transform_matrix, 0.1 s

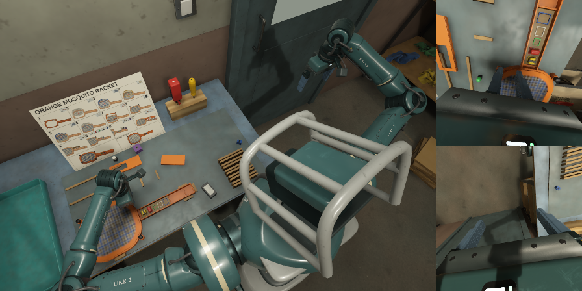R 382 -398 325, 0 0 -100, 0 100 0, 110. L 379 380 87, 0 0 -100, -100 9 0, 27. Base. Camera 28 225 989, 38 -25 -89, -48 -88 3
right matrix: -1.000 0.000 0.001 0.382 0.000 1.000 0.000 -0.398 -0.001 0.000 -1.000 0.325; gripper: 0.110
left matrix: -0.087 -0.996 -0.003 0.379 -0.996 0.087 0.001 0.380 -0.001 0.003 -1.000 0.087; gripper: 0.027
base: 0.000 0.000 0.000

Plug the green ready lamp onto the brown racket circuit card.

right matrix: -1.000 0.000 0.000 0.381 0.000 1.000 0.000 -0.398 0.000 0.000 -1.000 0.325
left matrix: -0.156 -0.988 0.006 0.421 -0.988 0.156 0.002 0.410 -0.003 -0.005 -1.000 0.083
